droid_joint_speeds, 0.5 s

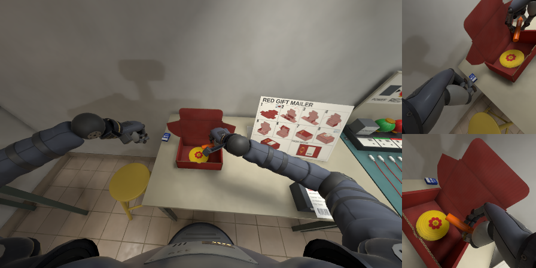R joints 41 36 -64 118 15 -71 54, 512 -64 908, 19 5 -98, 93 32 20, 15, tips 15 30 124, 24 61 125, 6 61 125, -10 42 56, -22 42 51. L joints 46 71 -53 126 59 -60 30, 471 253 977, 0 0 -100, -92 40 0, 0, tips 34 -65 102, 21 -42 64, 5 -40 64, -10 -37 59, -22 -37 55. Torso joints 734. Base. Head 0 50. Camera 127 0 1441, 64 0 -77, 0 -100 0

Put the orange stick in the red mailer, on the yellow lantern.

[0.00, -0.56, -0.09, -0.38, -0.41, -0.30, 0.29, 0.99, 0.000, 0.000, 0.000, 0.000, 0.000, 0.000, 0.000, 0.000, 0.000, 0.000, 0.000, 0.000, 0.000, 0.000, 0.000, 0.00, -0.01, 0.00, 0.00, -0.01, -0.01, 0.01, 1.00, 0.000, 0.000, 0.000, 0.000, 0.000, 0.000, 0.000, 0.000, 0.000, 0.000, 0.000, 0.000, 0.000, 0.000, 0.000, 0.002, 0.000, 0.000, 0.000, 0.00, 0.00]
